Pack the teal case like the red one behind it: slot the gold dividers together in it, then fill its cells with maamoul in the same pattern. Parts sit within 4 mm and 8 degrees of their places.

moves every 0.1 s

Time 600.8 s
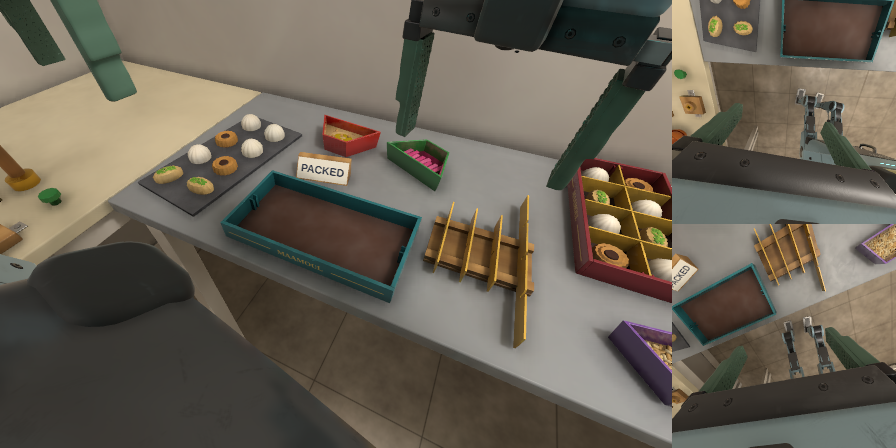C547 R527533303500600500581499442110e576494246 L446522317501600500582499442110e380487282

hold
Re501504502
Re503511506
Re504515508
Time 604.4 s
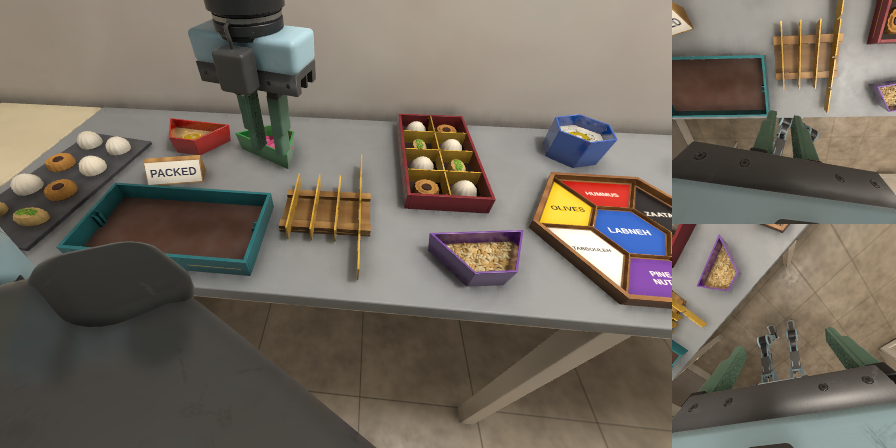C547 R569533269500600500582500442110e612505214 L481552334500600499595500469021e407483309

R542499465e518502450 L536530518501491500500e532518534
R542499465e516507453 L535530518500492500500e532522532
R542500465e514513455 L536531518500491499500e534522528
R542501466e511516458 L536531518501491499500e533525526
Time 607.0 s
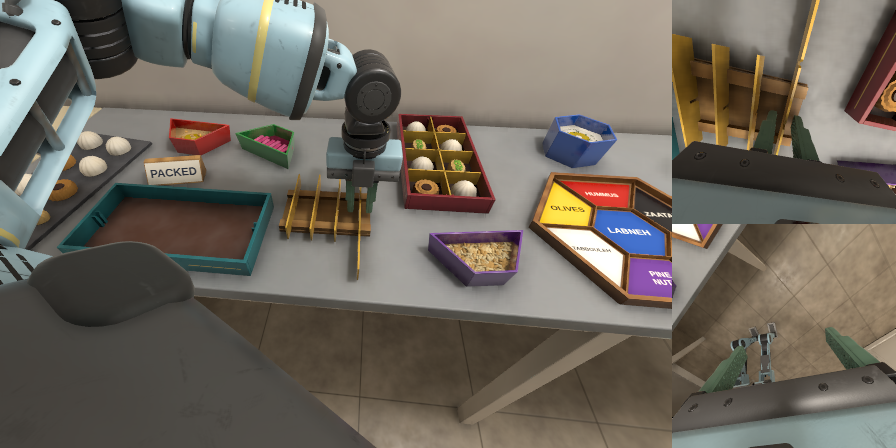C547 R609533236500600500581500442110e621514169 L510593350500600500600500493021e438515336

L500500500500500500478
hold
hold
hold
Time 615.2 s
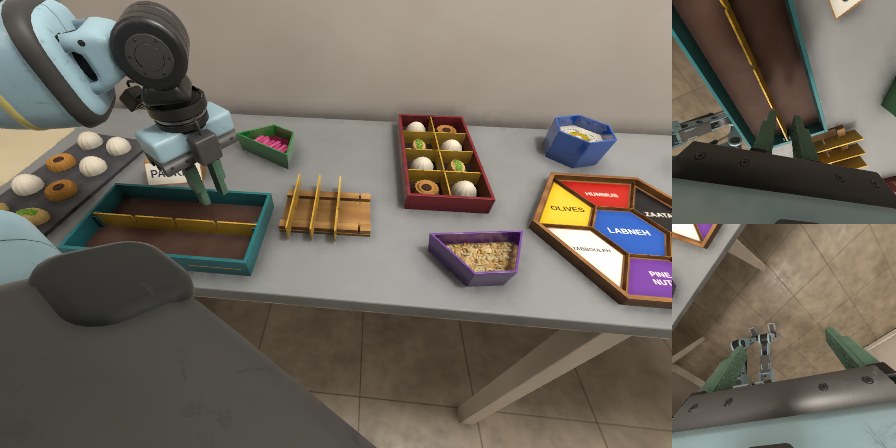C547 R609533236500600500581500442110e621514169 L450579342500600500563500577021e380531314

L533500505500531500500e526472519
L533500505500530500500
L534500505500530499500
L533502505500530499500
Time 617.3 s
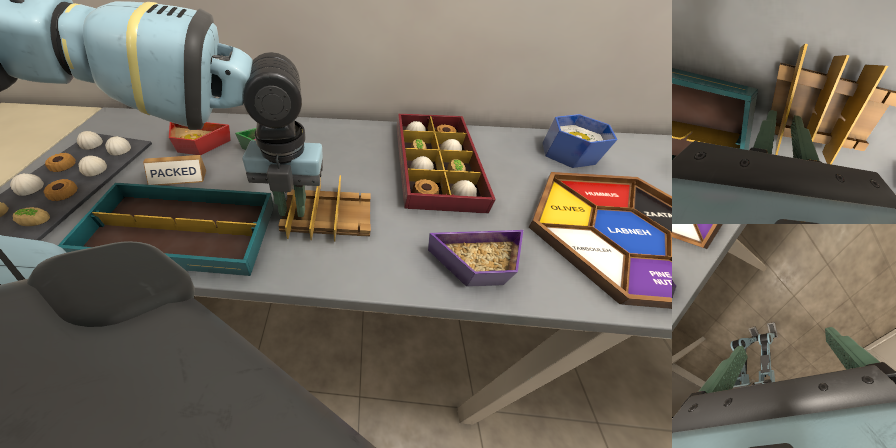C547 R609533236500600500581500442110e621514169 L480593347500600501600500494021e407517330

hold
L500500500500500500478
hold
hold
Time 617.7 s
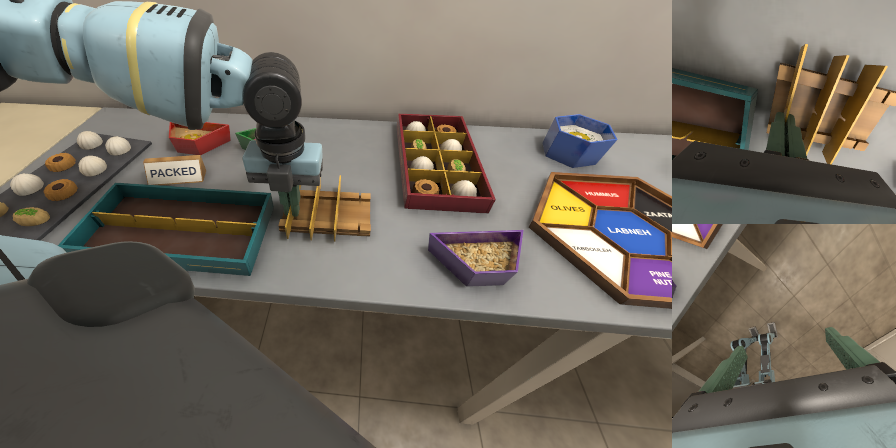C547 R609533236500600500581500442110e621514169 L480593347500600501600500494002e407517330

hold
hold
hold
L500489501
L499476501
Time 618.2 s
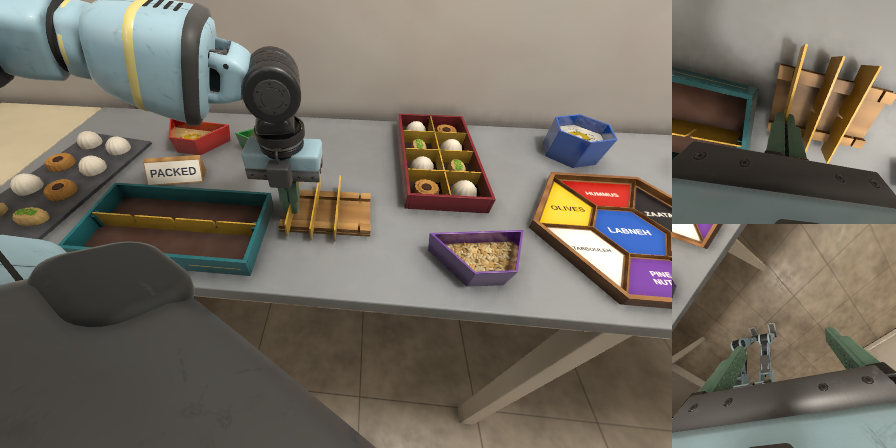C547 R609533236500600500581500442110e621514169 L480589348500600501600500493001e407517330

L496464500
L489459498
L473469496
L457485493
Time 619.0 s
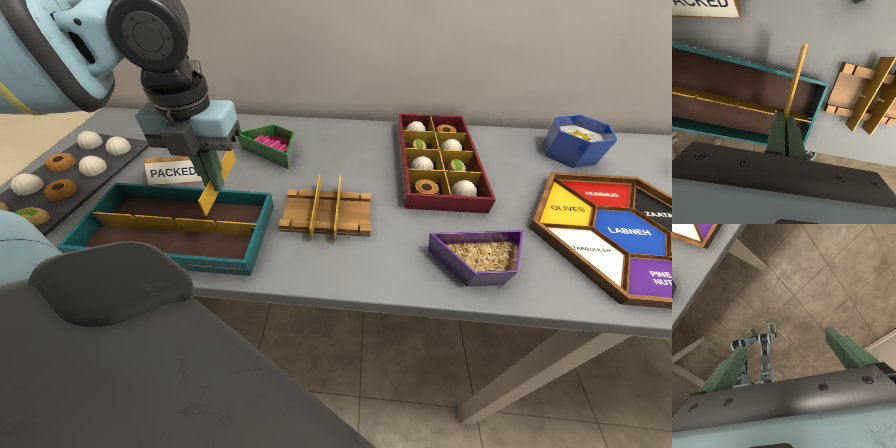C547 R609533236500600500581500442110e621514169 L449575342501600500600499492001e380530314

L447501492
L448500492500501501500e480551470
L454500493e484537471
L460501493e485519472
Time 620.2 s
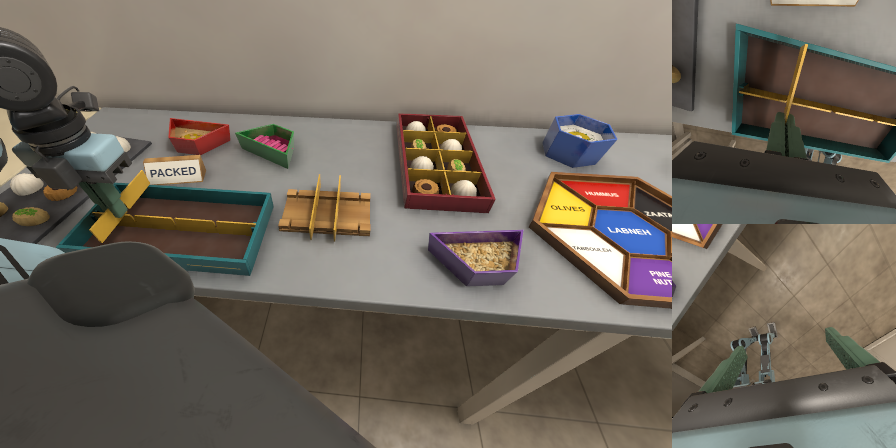C547 R609533236500600500581500442110e621514169 L412583336500600499600500490001e362555283

hold
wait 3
L500501500
L501502499500499500500
L501504499e498496497
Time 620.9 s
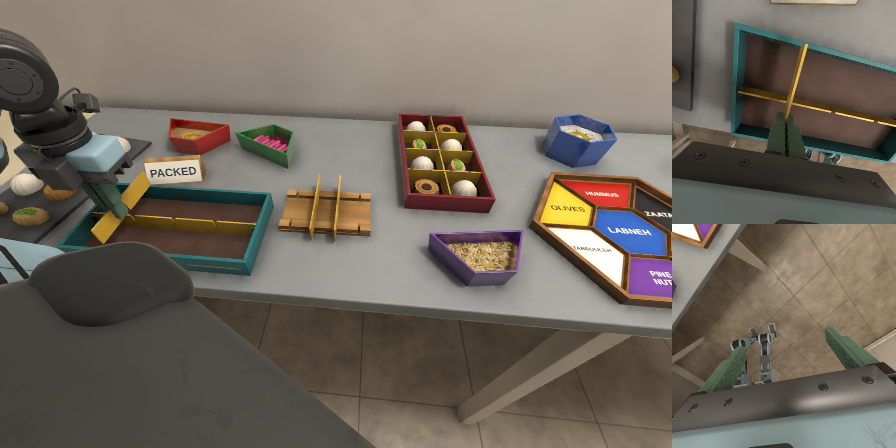C547 R609533236500600500581500442110e621514169 L412584336500600499600500491001e363555283

L501505499e497492496
L501505499
L501505500
L500505500
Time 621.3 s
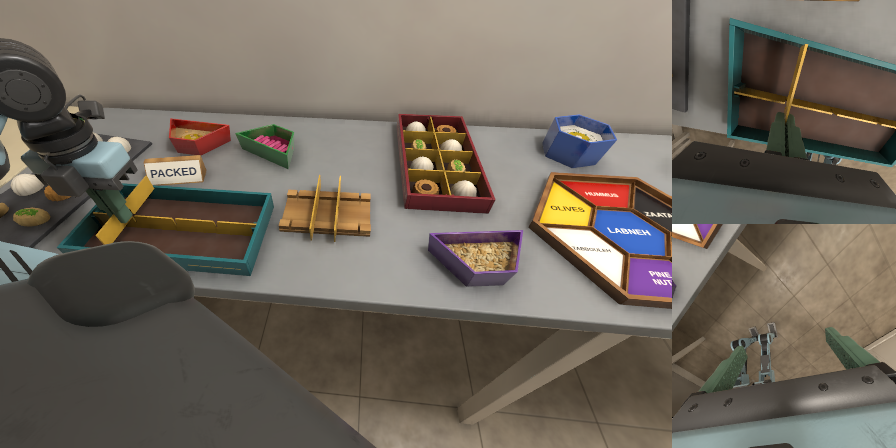C547 R609533236500600500581500442110e621514169 L412586336500600499600500491001e362554282

L499506500
L500506500
L500505500
L500505500
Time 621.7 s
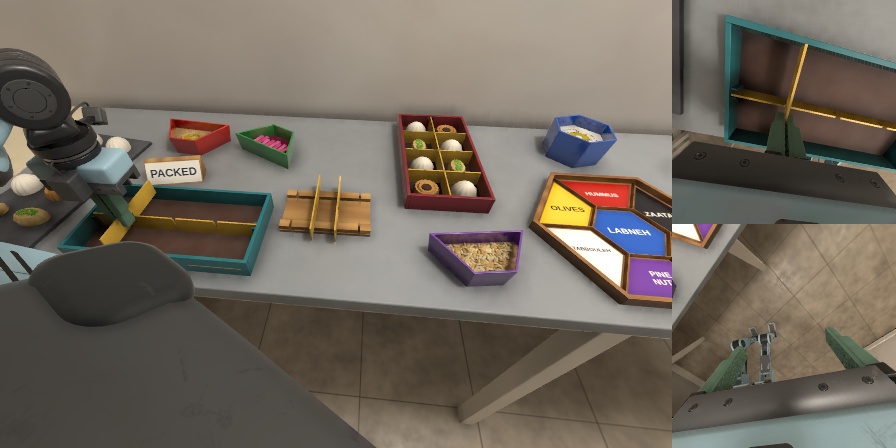C547 R609533236500600500581500442110e621514169 L412589336500600499600500491001e362554282

L500505500
L500505500
L500506500
L500506500
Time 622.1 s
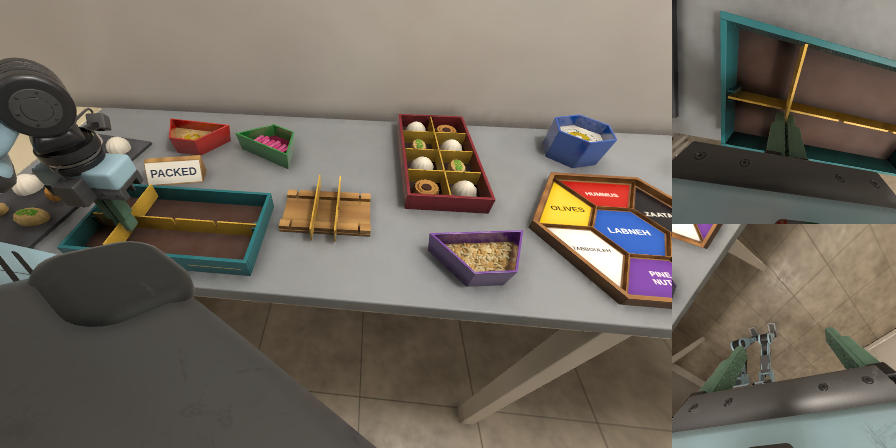C547 R609533236500600500581500442110e621514169 L412591336500600499600500491001e362554281

L500505500
L500505500
L500505500
L500505500
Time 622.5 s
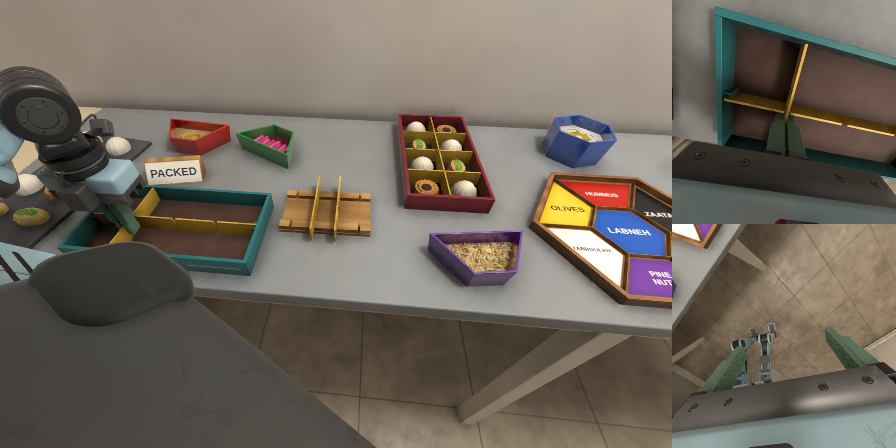C547 R609533236500600500581500442110e621514169 L412593336500600499600500491001e361555280

hold
hold
L500501500500500500520
hold
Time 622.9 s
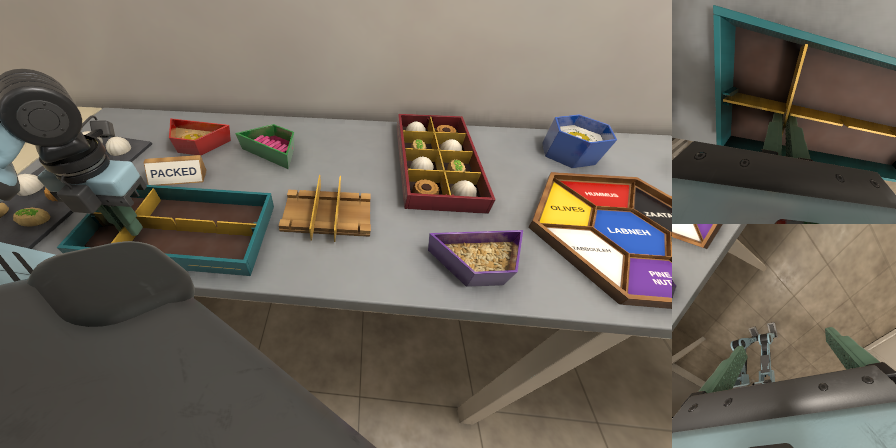C547 R609533236500600500581500442110e621514169 L412594336500600500600500491014e361555280

hold
hold
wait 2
L500495500
L500490500
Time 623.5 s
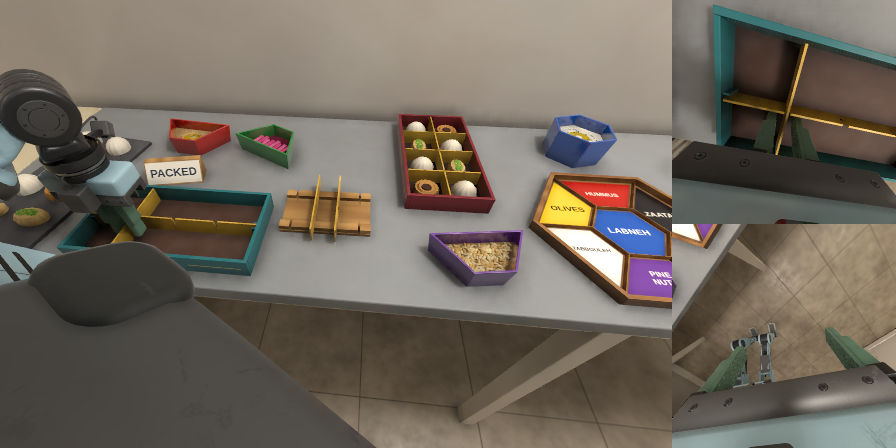C547 R609533236500600500581500442110e621514169 L412593336500600500600500491021e361555280

L500484500
L502478500e500489506
L511471502e502482515
L522470503e507483525
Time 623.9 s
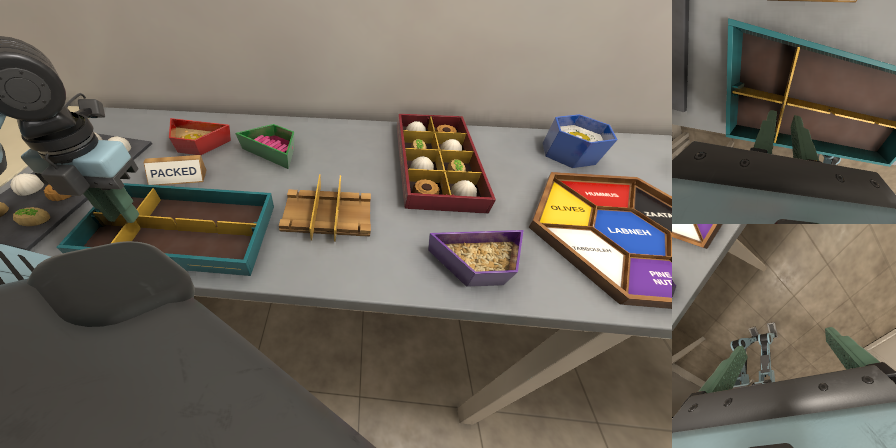C547 R609533236500600500581500442110e621514169 L414584336500600500600500491021e362551284

L537480505
L548494506500499500500
L553500507
L555501507
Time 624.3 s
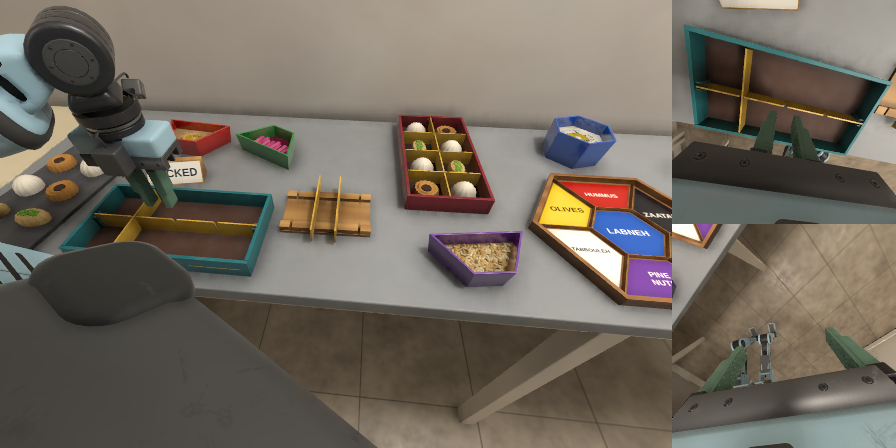C547 R609534236500600500581500442110e621514169 L433579339500600500600500492021e369543301

L554501507
L554501507
L554500508
L555500508500499499500e543483536
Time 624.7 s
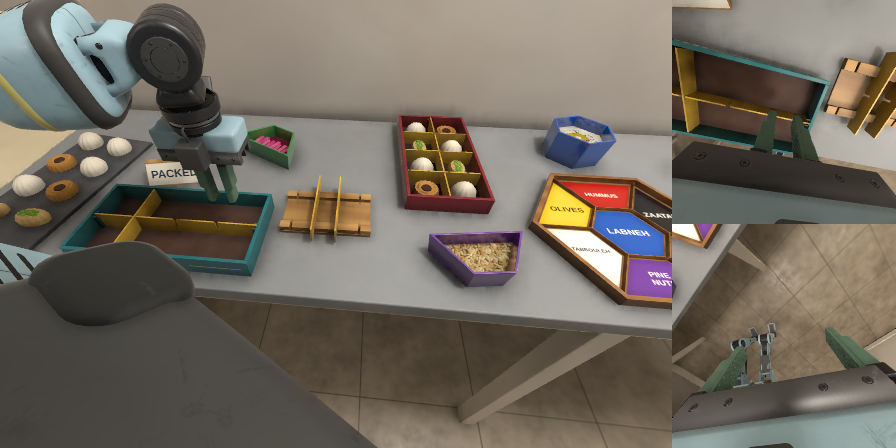C547 R609534236500600500581500442110e621514169 L457579343499600500600501492021e384533319

L554500507
L554502507
L552505507
L547511506
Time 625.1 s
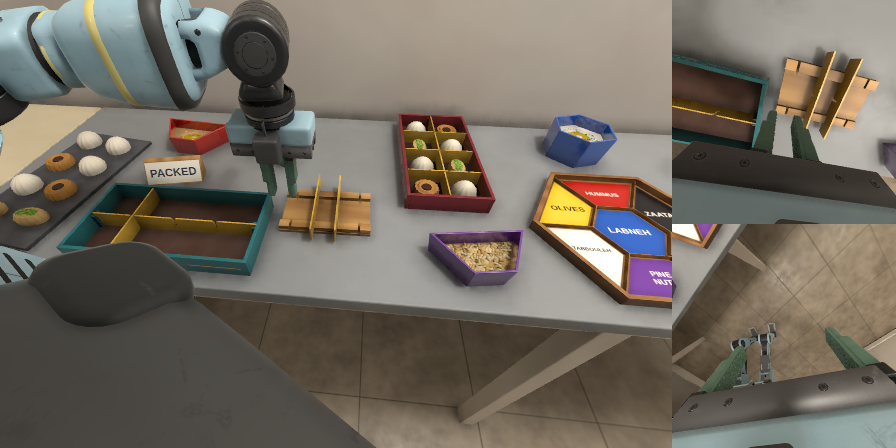C547 R609533236500600500581500442110e621514169 L480580346500600500600500493021e405526331

L533515504
L517517503e516507507
L505512501
hold
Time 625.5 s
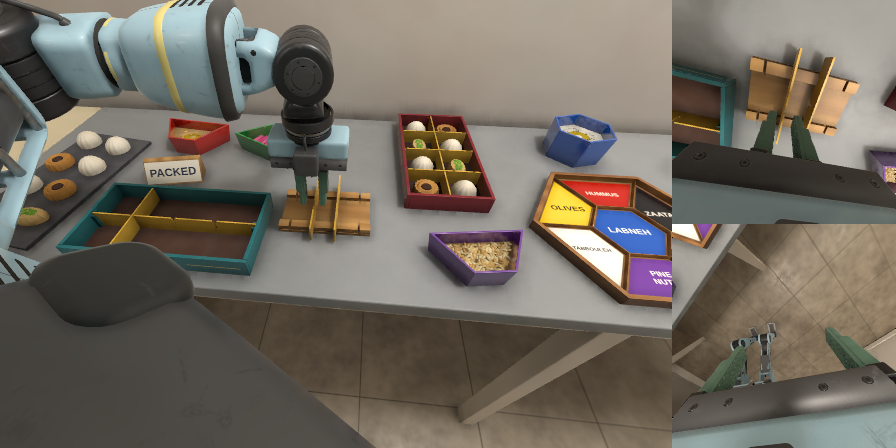C547 R609533236500600500581500442110e621514169 L490586347500600500600500493021e414527335

hold
hold
hold
hold
L500507500
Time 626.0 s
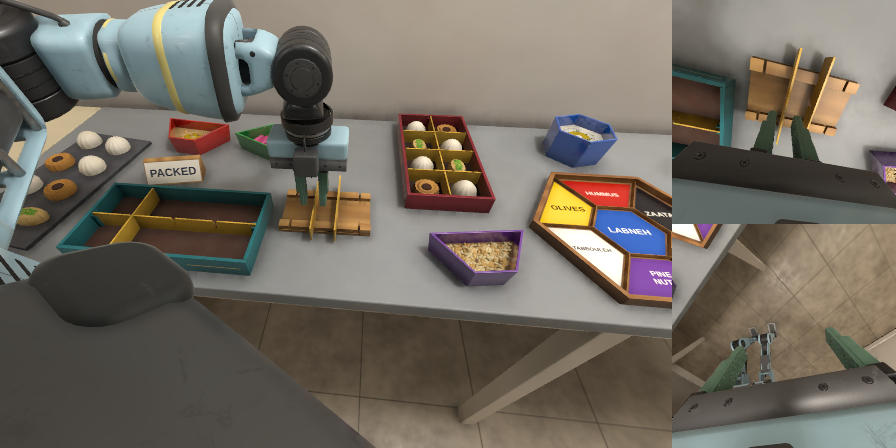C547 R609533236500600500581500442110e621514169 L490586347500600500600500493021e413527335

L500514500
L500517499
L500515499
L500509500
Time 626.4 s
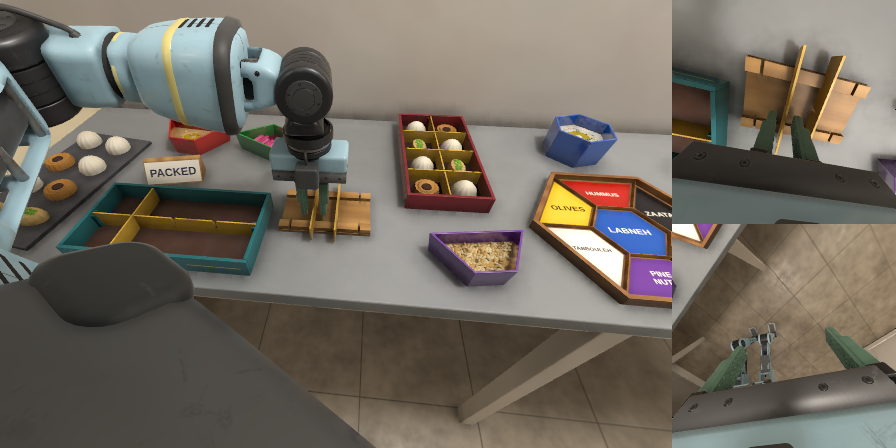C547 R609533236500600500581500442110e621514169 L490591347500600500600500494021e414529335

L500502500
hold
L500500500500500500478
hold
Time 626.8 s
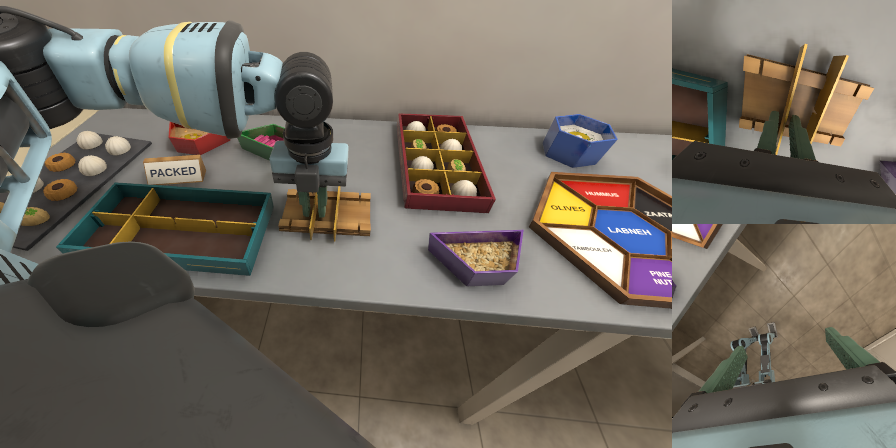C547 R609533236500600500581500442110e621514169 L490592347500600500600500494016e414529335

L500500500
hold
hold
hold
L500488500
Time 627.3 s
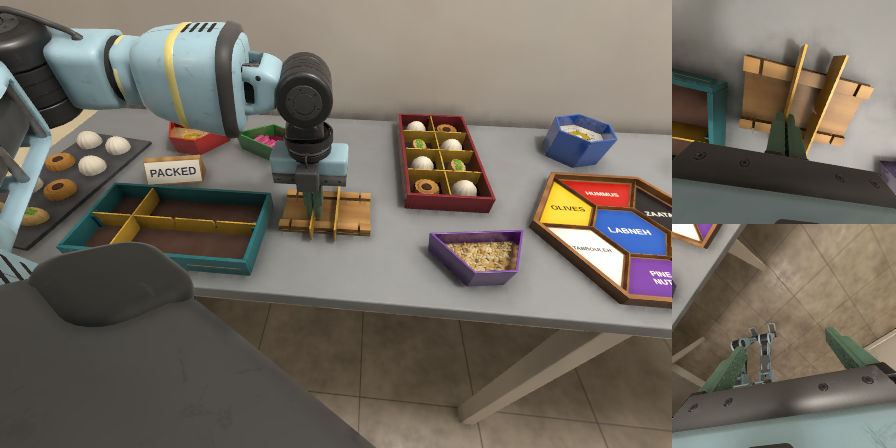C547 R609533236500600500581500442110e621514169 L490592347500600500600500493001e414529335

L499475500
L495463499
L487459498e488491494
L470471495
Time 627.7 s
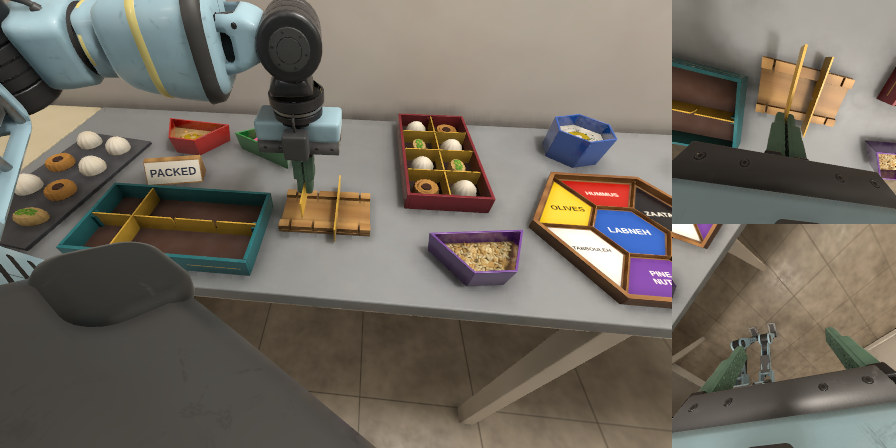C547 R609533236500600500581500442110e621514169 L485576346500600500600500493001e410525333

L454487491499500501500
L446496489
L446499489
L447500489500501500500
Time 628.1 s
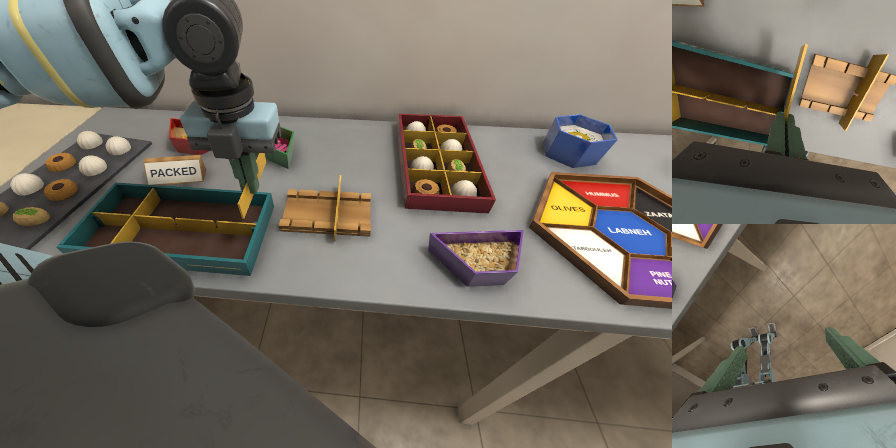C547 R609533236500600500581500442110e621514169 L463575341500600500600500493001e391529323

L447500489
L447500490499501501500
L447501490
L452506491
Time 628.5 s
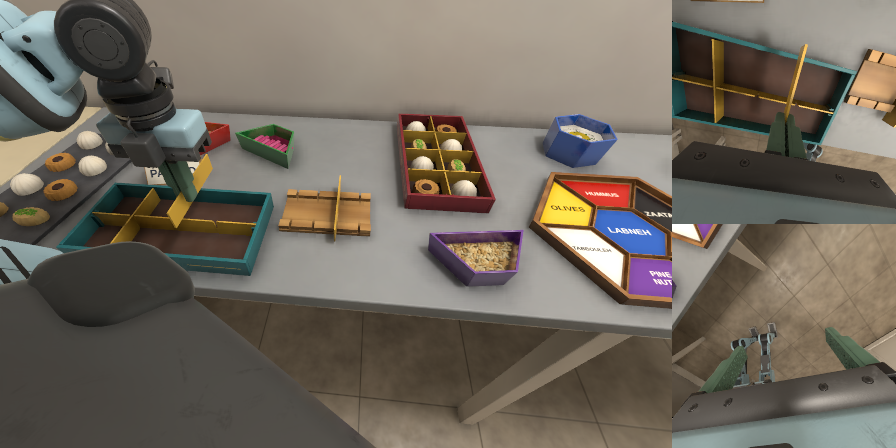C547 R609533236500600500581500442110e621514169 L443575337500600499600500491001e374539308

L460513492e475520464
L474518495
L487519498
L496513500
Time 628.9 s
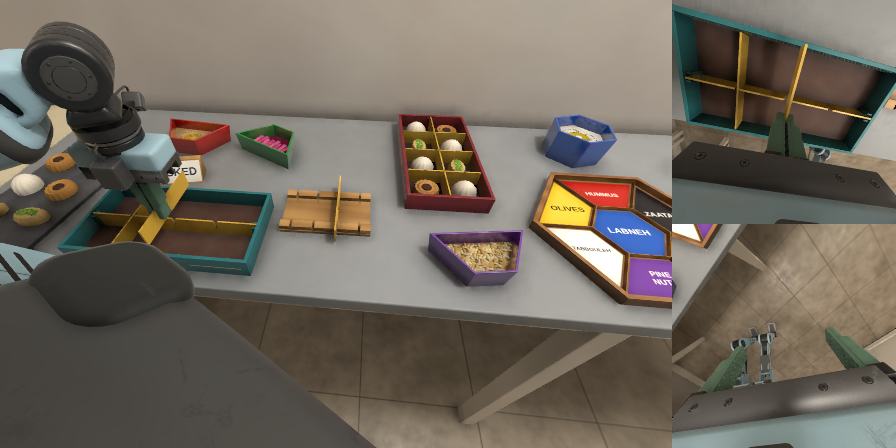C547 R609533236500600500581500442110e621514169 L430583335500600499600500492001e367546296

L499505500500501500500
hold
hold
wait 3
L500501500
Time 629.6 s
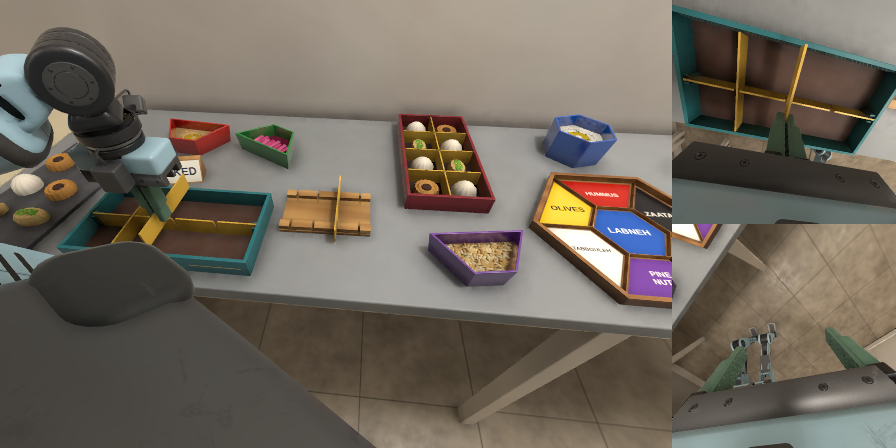C547 R609533236500600500581500442110e621514169 L430583335500600499600500491001e366546295

L500503500500499500500
L500505500
L500505500
L500505500
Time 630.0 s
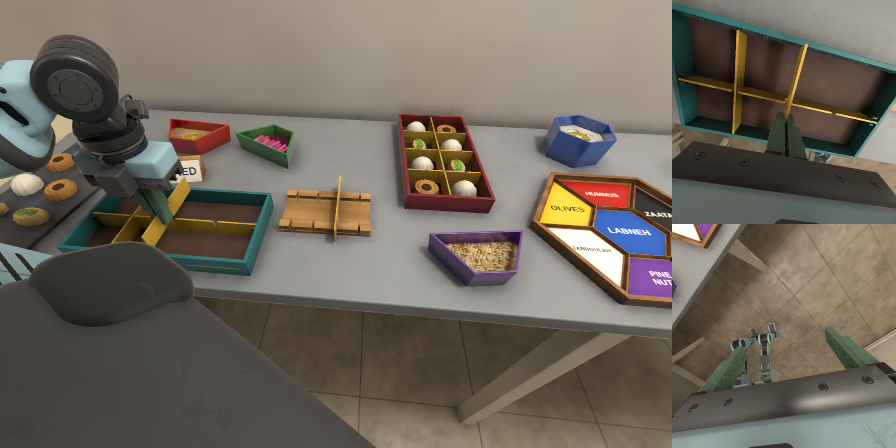C547 R609533236500600500581500442110e621514169 L430585335500600499600500492001e366547295

L500505500
L500505500
L500505500
L500505500
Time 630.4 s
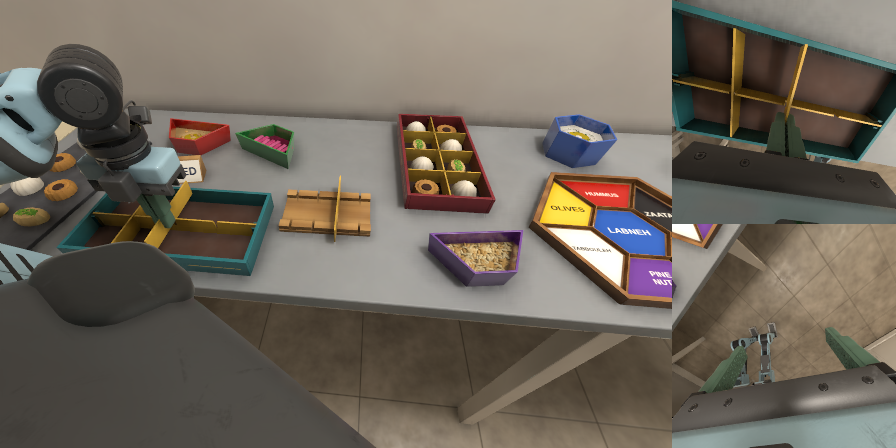C547 R609533236500600500581500442110e621514169 L430587335500600499600500492001e366547295

L500506500
L500506499
L500505499
L500505500
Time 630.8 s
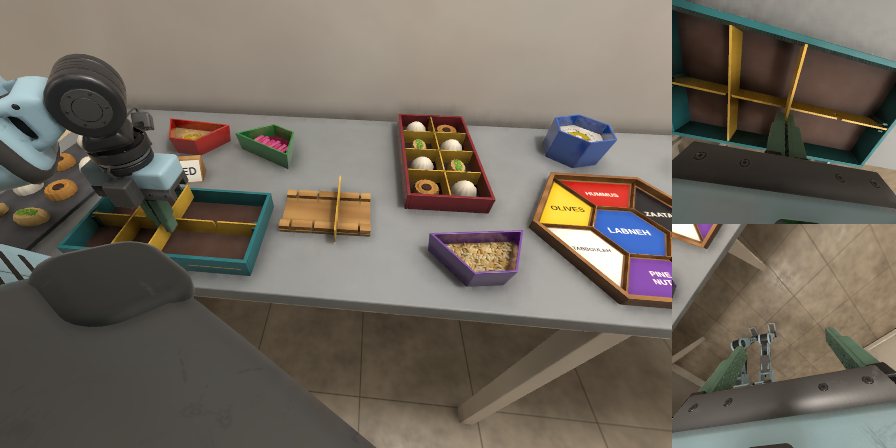C547 R609533236500600500581500442110e621514169 L430590334500600499600500492001e366547294

L500505500
L500505500
L500505500
L500506500
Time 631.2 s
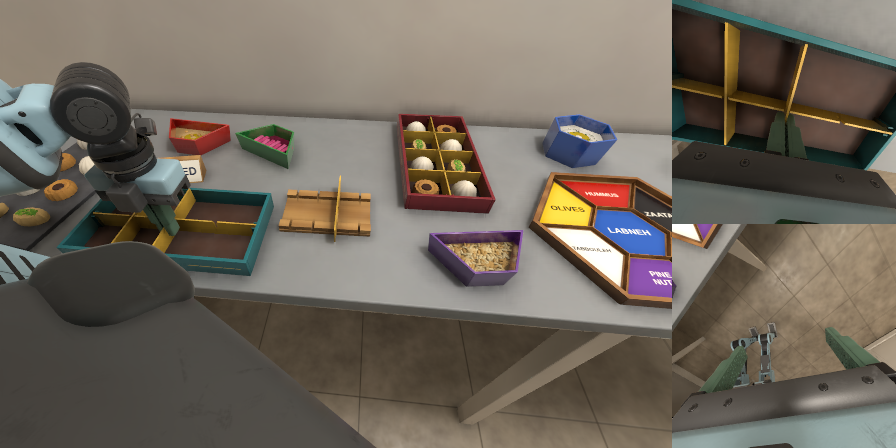C547 R609533236500600500581500442110e621514169 L430592334500600499600500492001e366547294

L500506500
L500504500
hold
L500500500500500500500
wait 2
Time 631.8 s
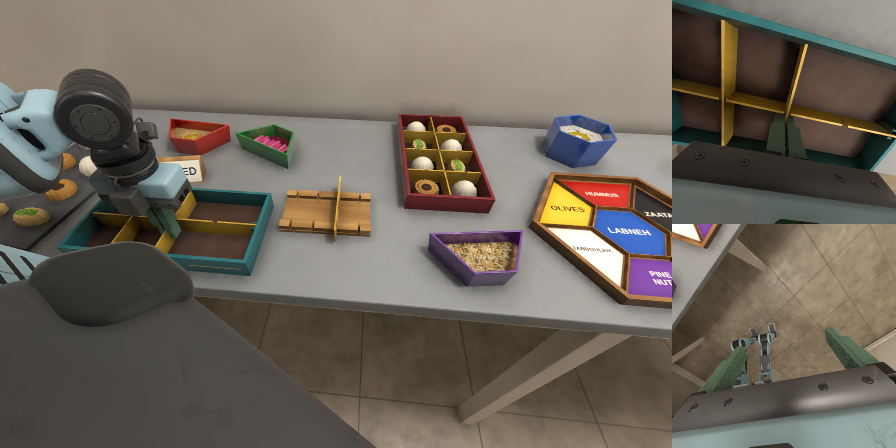C547 R609533236500600500581500442110e621514169 L430593334500600499600500492001e366547294

L500500500500500500520
hold
hold
hold
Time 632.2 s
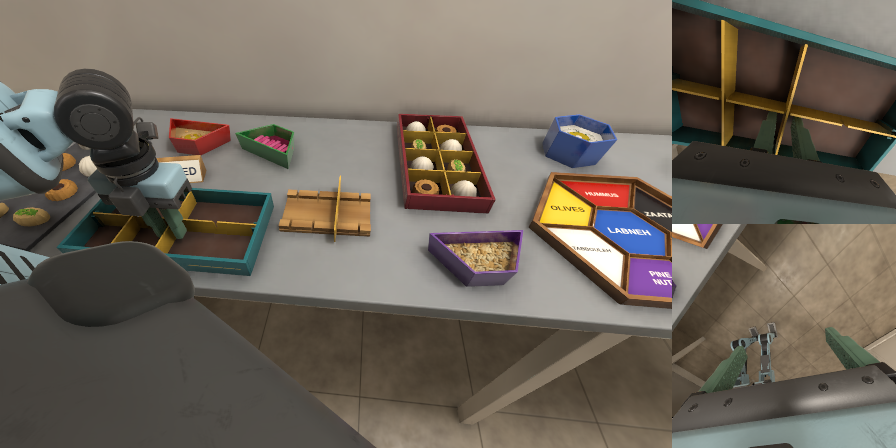C547 R609533236500600500581500442110e621514169 L430593335500600499600500492021e366547294

hold
hold
L500496500
L500491500
L500484500
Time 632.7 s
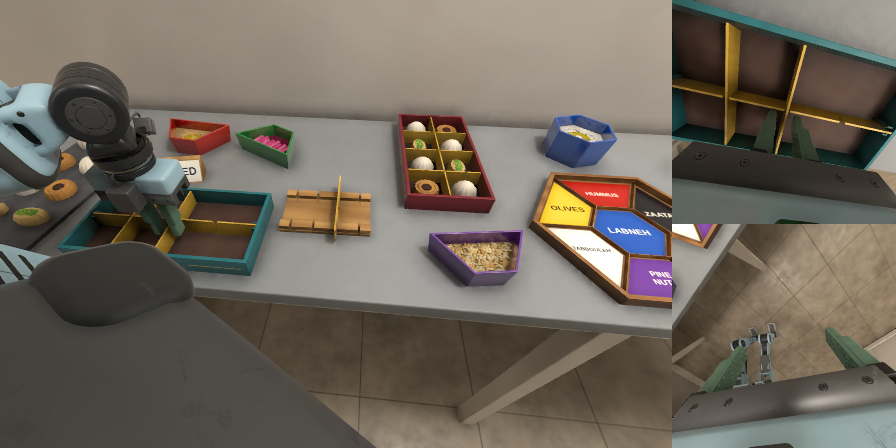C547 R609533236500600500581500442110e621514169 L430592334500600499600500492021e366547294

L502478500
L510473502
L519471504
L533481506
